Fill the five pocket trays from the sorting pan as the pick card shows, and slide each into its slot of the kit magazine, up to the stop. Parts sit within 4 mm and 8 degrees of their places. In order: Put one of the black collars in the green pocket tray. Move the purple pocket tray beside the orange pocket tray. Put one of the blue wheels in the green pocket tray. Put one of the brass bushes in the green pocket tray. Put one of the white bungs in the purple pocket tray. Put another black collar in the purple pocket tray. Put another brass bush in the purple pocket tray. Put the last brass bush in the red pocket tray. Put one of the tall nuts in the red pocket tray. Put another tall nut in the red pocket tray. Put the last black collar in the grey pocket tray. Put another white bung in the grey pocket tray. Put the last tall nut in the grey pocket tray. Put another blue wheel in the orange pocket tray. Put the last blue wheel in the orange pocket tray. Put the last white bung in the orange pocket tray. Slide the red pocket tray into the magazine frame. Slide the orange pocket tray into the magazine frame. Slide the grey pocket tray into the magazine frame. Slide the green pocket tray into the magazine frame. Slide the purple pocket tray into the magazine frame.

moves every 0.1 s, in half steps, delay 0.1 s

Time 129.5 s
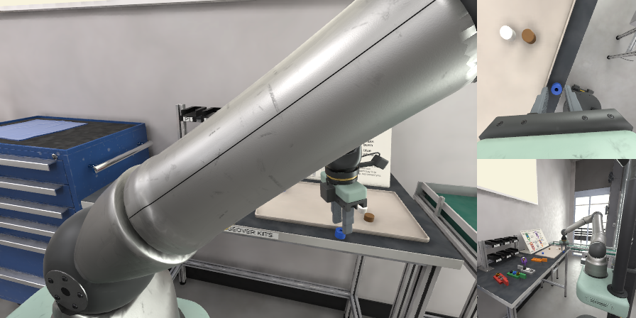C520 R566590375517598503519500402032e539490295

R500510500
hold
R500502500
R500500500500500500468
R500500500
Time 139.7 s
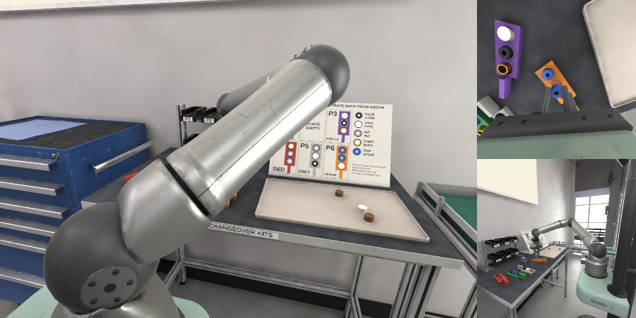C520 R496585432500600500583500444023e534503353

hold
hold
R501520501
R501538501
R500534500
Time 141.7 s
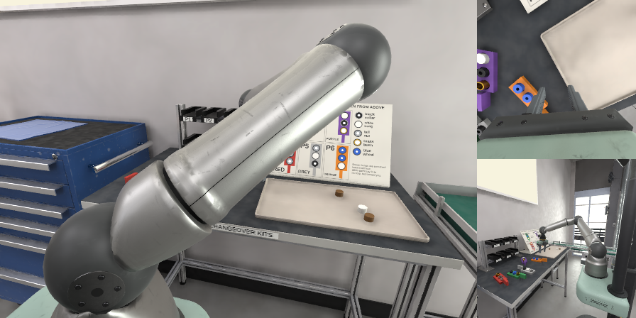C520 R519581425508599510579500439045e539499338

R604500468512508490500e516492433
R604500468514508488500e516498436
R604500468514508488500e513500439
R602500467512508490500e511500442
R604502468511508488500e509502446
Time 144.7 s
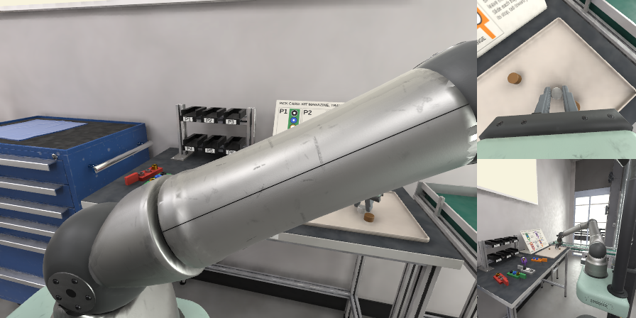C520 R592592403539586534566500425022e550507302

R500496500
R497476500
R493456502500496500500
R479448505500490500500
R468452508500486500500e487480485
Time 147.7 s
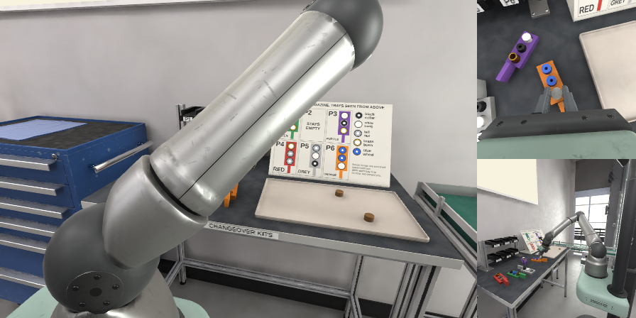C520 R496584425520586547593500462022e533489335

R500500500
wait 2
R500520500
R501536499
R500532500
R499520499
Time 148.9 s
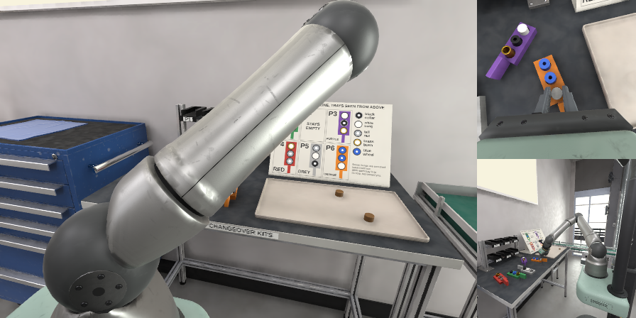C520 R496591425519586548593500462022e534492338

hold
hold
R500496500
R497474500
R489454503
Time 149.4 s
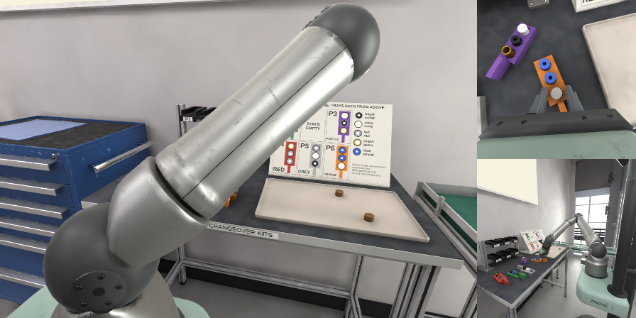C520 R496590425519586548593500462035e535493338

R454456512499502501500e472476512
R419468520e465488547
R402484523496502502500e456496568
R396494523496502502503e450502577
R395500525e446506578
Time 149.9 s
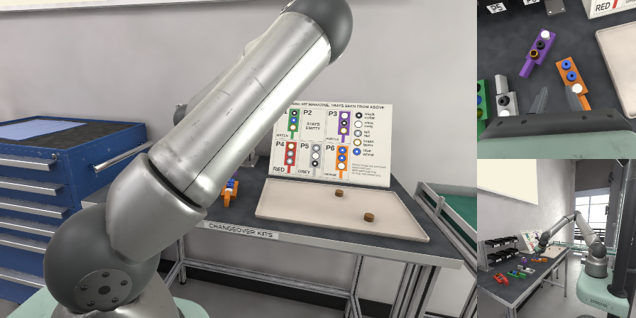C520 R481581428519587546592500461035e526488345

R396500523497500500496e442510577
R396500523496502502500e439514574
R395500525496502502500e436516572
R396500523496500502500e433518566
R396502523497500503500e431522562
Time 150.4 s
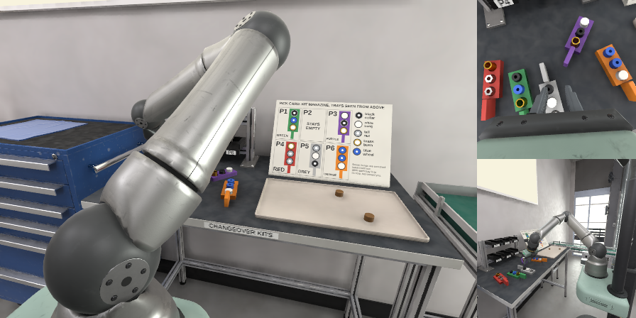C520 R451581435519588543592500460034e510491366

R396504523497502503500e428526559
R396506523e423528556
R396508523499500501500e420530551
R400512522496502502500e422534545
R420512518e435530535
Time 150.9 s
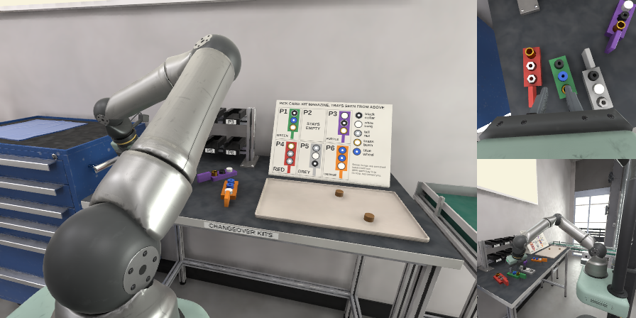C520 R423582442518590540591500459034e489498382

R445508512e455520521
R473504505
R492502503
hold
hold
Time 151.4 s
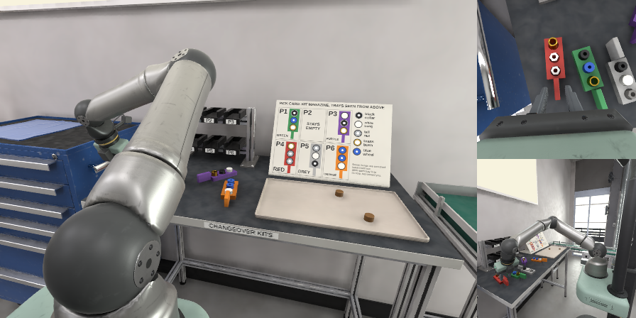C520 R410584445518591538591499458034e478503388

R503522506
R505542510
R505542510
R502528504
R501516501
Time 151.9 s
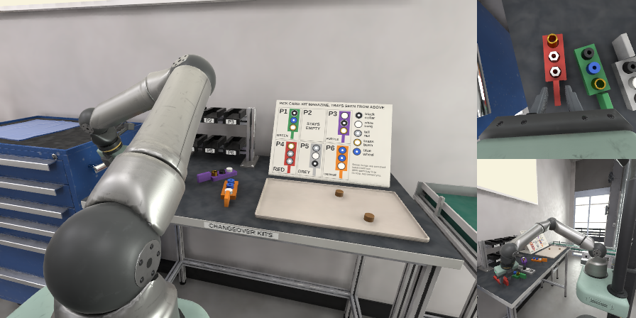C520 R410592446518591538591500458034e477507390

hold
R500500500
R500500500500500500466
hold
hold
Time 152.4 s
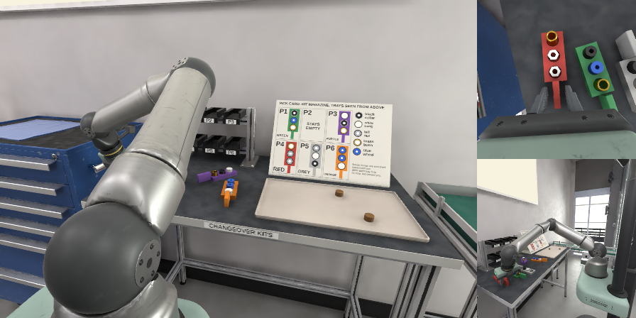C520 R410593447518591538591500458032e477507390

hold
R500498500
R500486500
R501472501e508492494
R507458504500496500500
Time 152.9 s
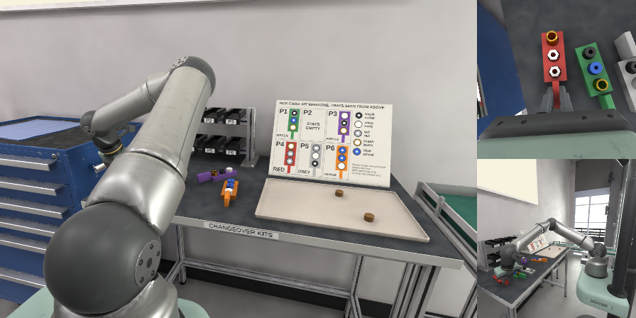C520 R410591447518591538591500458011e477507390

R514452508500494500500
R520454511501490501500
R524464512503488500500
R517480508
hold
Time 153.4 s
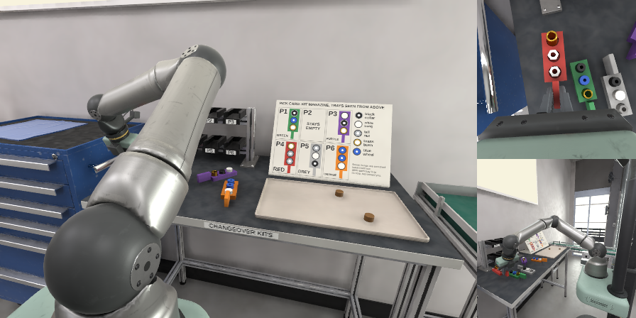C520 R415580449514591540594500465011e483502386

hold
hold
R516494504500498500500
R534490510500496500500e531500493
R553486517500494500500
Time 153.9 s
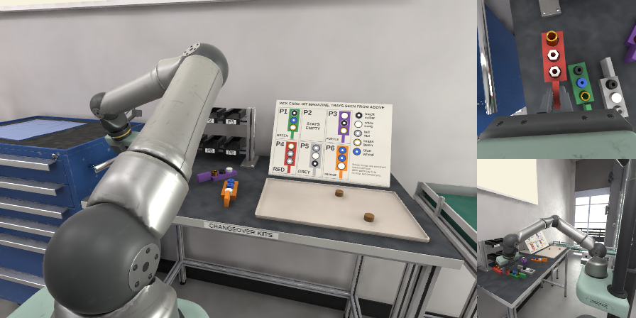C520 R418579450514591540594500467011e485501385

R563484520500492500500
R569480523501490499500
R573480527501490499500e553500478
R565484533503492500500
R556488536501494501500
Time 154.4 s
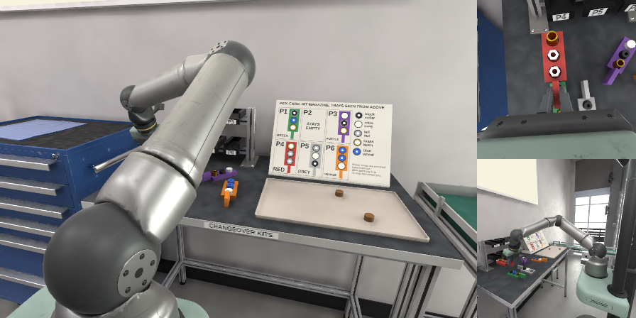C520 R436575456511591541597500475011e498500380

R535492533
R519494526
R508496515501500499500
R503498506
hold
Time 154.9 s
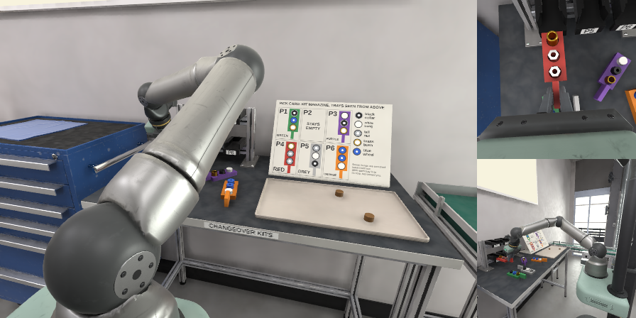C520 R443573463510591541597500477011e503502379

hold
R500496497
R500494497
R503496508
R506500522
R508504532
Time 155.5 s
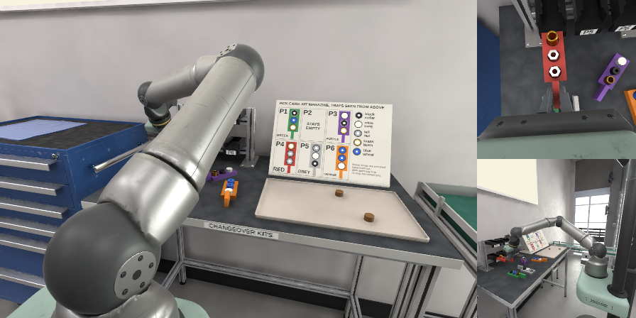C520 R443573464510591541597500477011e502502379

R510504539e495524517
R510502545
R510502553
R515500563
R517500570
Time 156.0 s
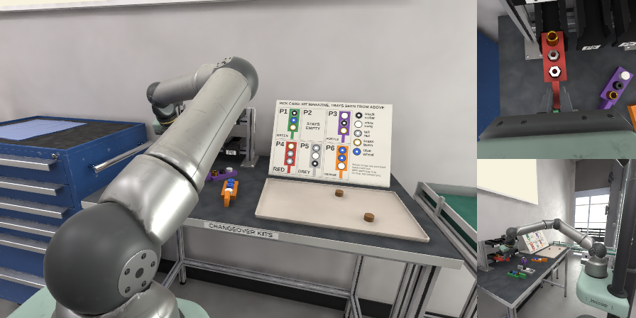C520 R446574475510591541597500477011e499508384

R515500569503498500500e473538529
R515498563e474538528
R512498549
R507498534
R505498521
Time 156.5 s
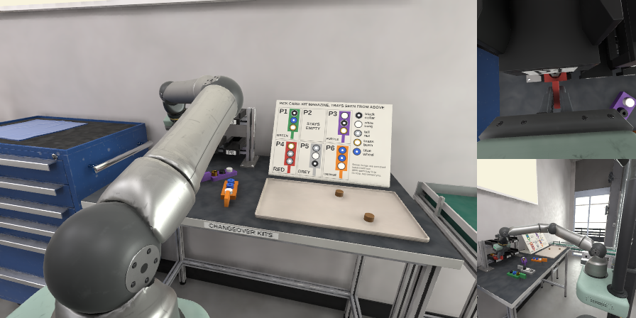C520 R450574492509591541597500477011e492517391

R503498511
R502498504
hold
hold
R501500501500500500517
hold
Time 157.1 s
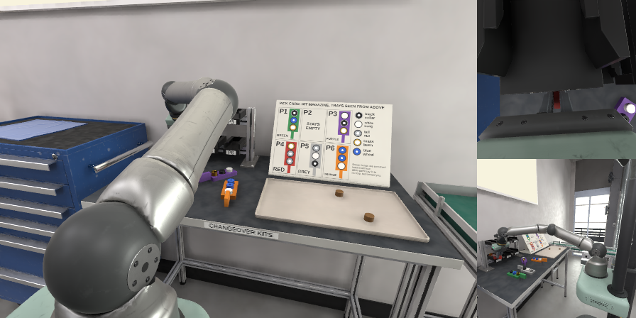C520 R451574495510591541597500477011e490518393

hold
hold
R497492489
R493478469
R493464449497506500500
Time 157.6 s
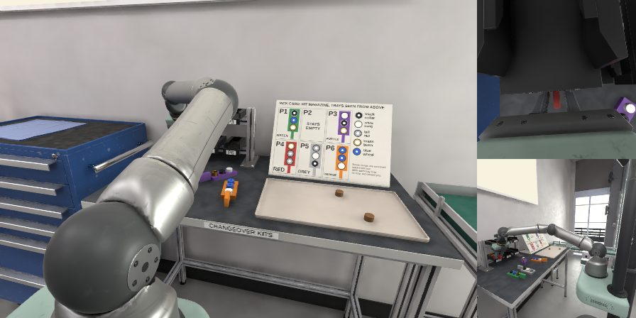C520 R450573495509591541597500477028e490518392

R496458434493516502500
R503464432492526503500e515458475
R512476446489532503500e507476484
R517486458487536505506e500486492
R516488463488536508500
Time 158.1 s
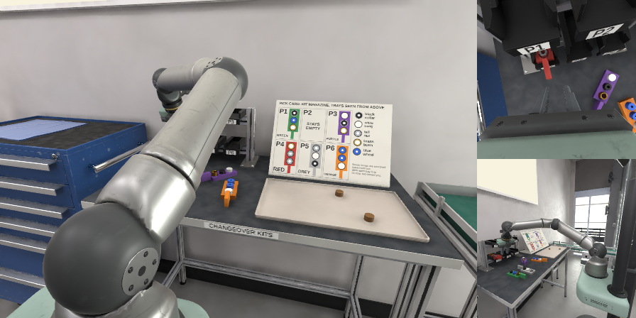C520 R451564479515593534592500460028e495507385

R517488461488534508500
R518488463489534506500
R518486463489536506500
R517488464490536507500
R519490465492534509500
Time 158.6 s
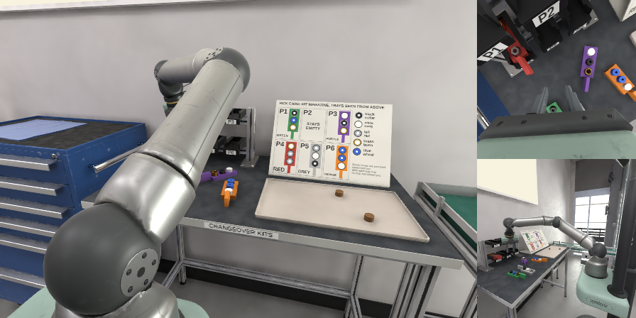C520 R456561468517597519573500432034e496503383

R518488463492534509500e522492485
R518486463492534512500
R516488463492534512500
R517488464493534510500
R517488464495534512500
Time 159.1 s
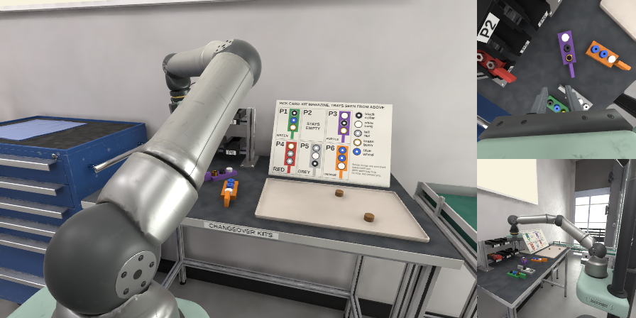C520 R460557458512599507547500412034e501499378

R518488463495534512500
R517488461495534512500
R516488463496534513500e533486468
R517488464499536513500e536486465
R518488463499536513500
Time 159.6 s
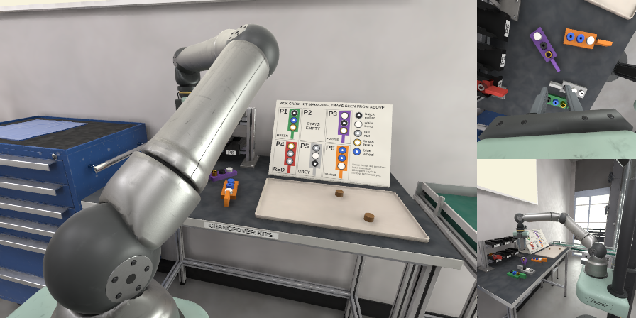C520 R465554448502600500515500401034e509494369

R518486463499534513500
R518486463500534511500
R517488464500534511500
R517488464502534513500
R517488464502534513500
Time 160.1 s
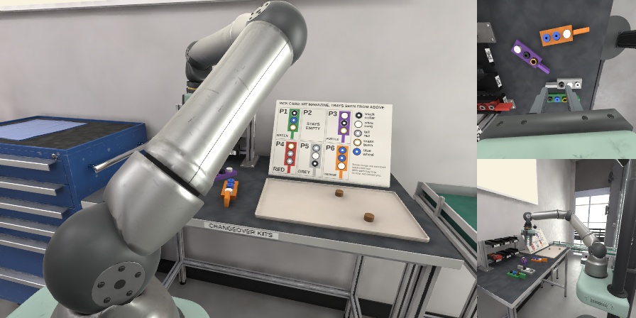C520 R470550438491600502481500402034e517488356

R517488461503534511500e523480440
R517488464505534513500
R518488463505534513500
R518486463506534511500
R517488464507534510500
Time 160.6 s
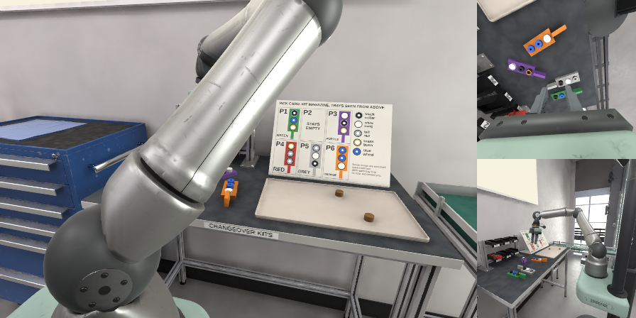C520 R475547427481598511450500413034e523481339

R517488464507534510500
R517488464507534510500
R518488463507534510500
R517492464509534508500e490482428
R519500468510534507500
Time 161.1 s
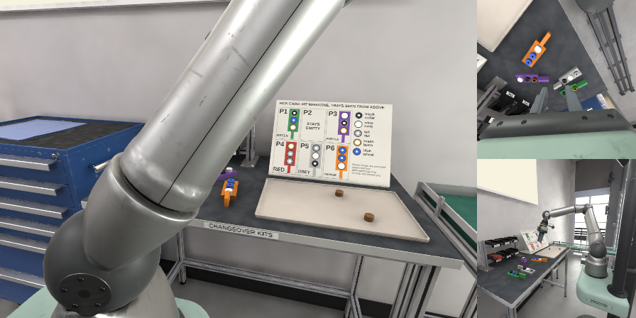C520 R480544417478594525424500435034e522474318

R519516474510534507500
R521536481510534507500
R522554488509534505500
R522568494510534504500
R521578498511534502500
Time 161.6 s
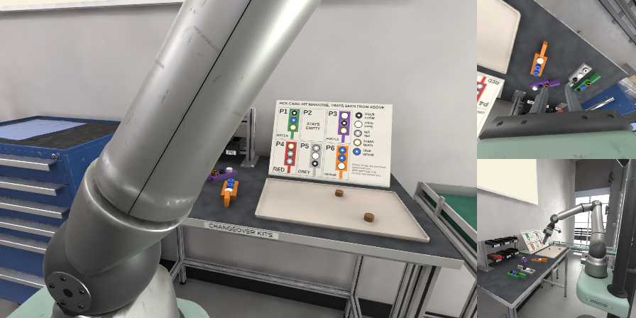C520 R486551411484590540407500463034e516469304

R523588499511534502500
R521578501511528502500
R516552501508520500500
R510534501506514500500
R507532501503512500500
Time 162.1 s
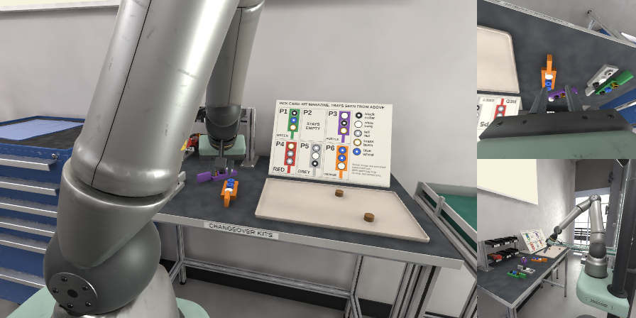C520 R491571411495585552400500490034e500461312

R510534501503512500500
R507532501504512498500
R506528500503512500500
R506524500503510500500
R508524500503510500500
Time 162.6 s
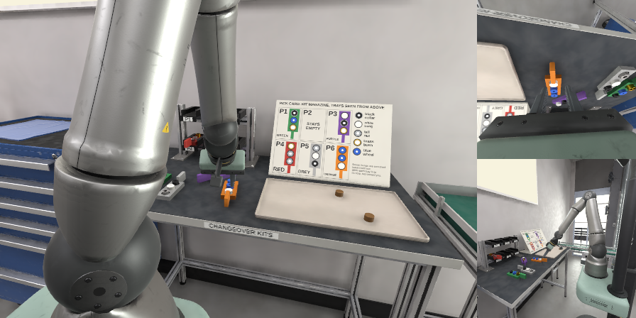C520 R493580411501583555400500501034e488459323

R507520501504508498500
R506510500
hold
hold
hold
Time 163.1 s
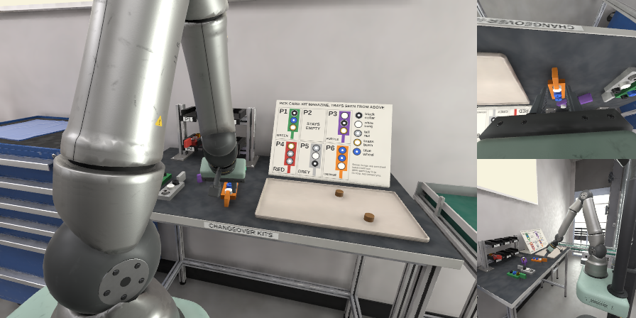C520 R494584411504582557400500507034e484460329

R502522507
R502544513
R500544514
R502528507
R502516504500502500500
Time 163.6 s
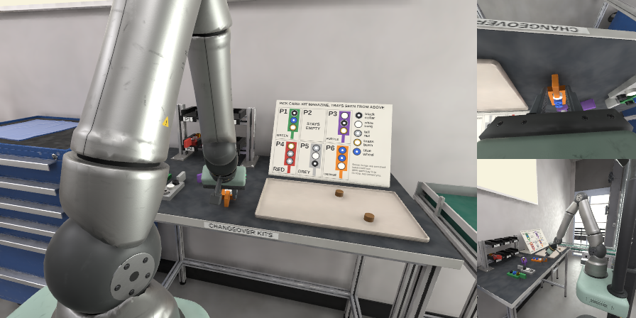C520 R495591413504582557400500507034e485463338

hold
hold
hold
R500500500500500500466
hold
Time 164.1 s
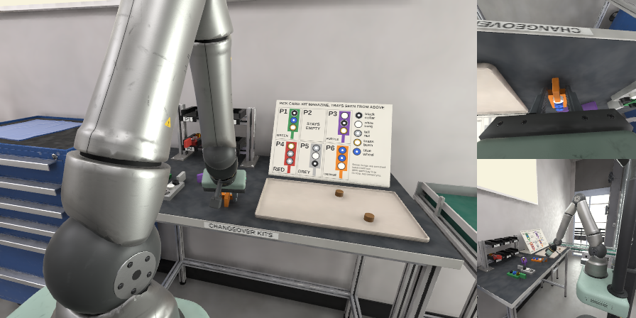C520 R495593414504582557400500508034e485464340

hold
hold
R500494500
R500480500
R499464504500502500500
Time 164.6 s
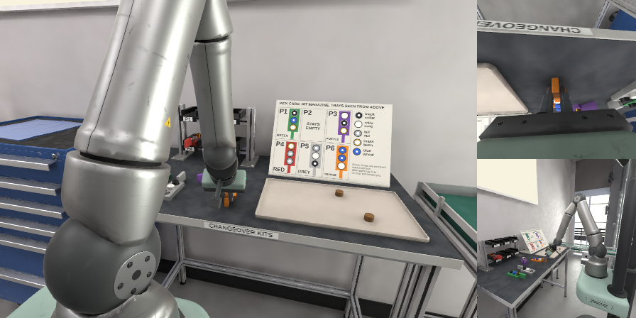C520 R495592414504582557400500508011e485463340

R498454511500504500500
R496454519500508500500
R495460526501512499500
R494472524501510499500
R496486513
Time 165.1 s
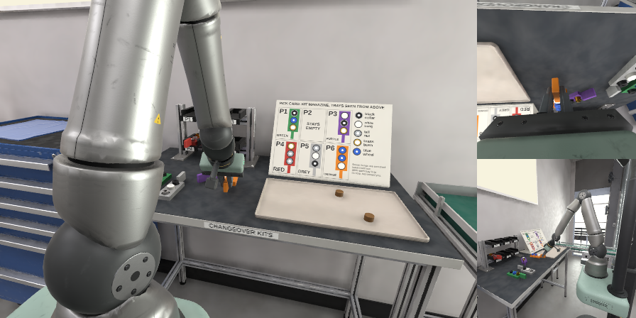C520 R494581418508582556401500514011e479460332

hold
hold
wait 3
R501500499
hold
hold
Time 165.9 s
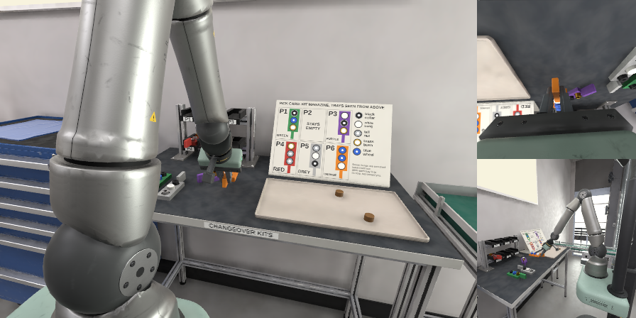C520 R494580419509582556401500515011e478459332

hold
R495496517
R489490536501502501500
R482484554501504501500
R480480566500506500500
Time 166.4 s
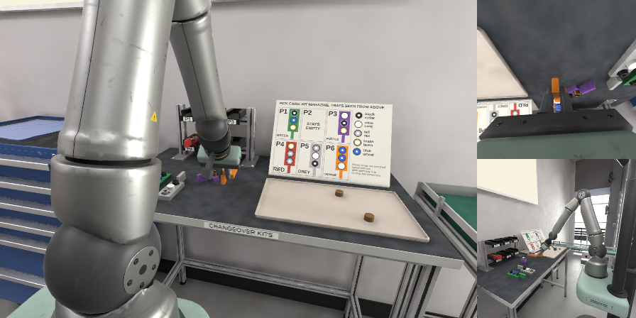C520 R492578424509582556401500517011e477460334

R476480576501506499500
R477480580501506499500
R484482576501506499500
R490484570
R496490554501502501500
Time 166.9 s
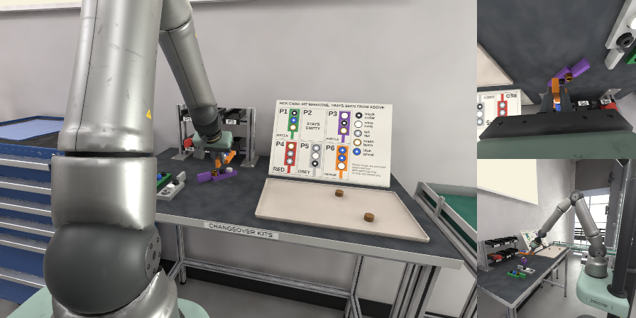C520 R487573445513582556402500522011e468464345

R503496535501502501500
R502498518
R499498507
hold
R500500500
hold
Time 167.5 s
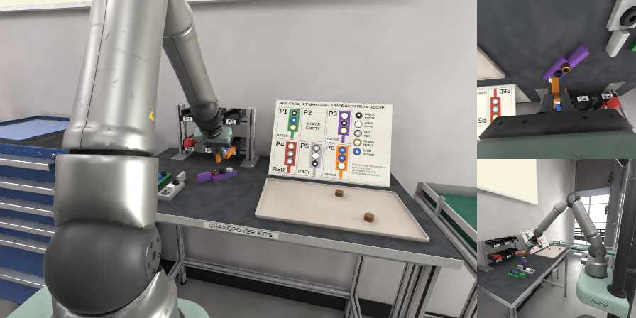C520 R487573452513582556403500523011e468466351

hold
R506502514
R509504528
R513504536
R511504538
R512504546
